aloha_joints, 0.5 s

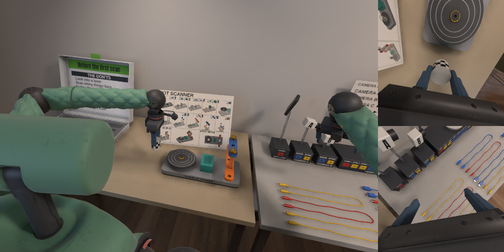R joints 115 85 -90 107 -108 101 -135, 653 -711 254, 32 -35 -88, -53 -84 14, 110. L joints 102 34 -88 115 102 -94 -7, 651 25 125, 0 1 -100, -100 -3 0, 43. Torso joints 478. Base. Camera -105 -267 679, 85 16 -50, 21 -98 6
[1.774, 0.592, -1.545, 2.001, 1.773, -1.633, -0.126, 0.39, 2.008, 1.492, -1.570, 1.859, -1.883, 1.767, -2.357, 1.00, 0.478, 0.000, 0.000, 0.000]

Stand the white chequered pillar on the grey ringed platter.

[1.792, 0.389, -1.565, 1.898, 1.784, -1.585, 0.245, 0.33, 2.009, 1.491, -1.569, 1.861, -1.884, 1.769, -2.356, 1.00, 0.478, 0.000, 0.000, 0.000]
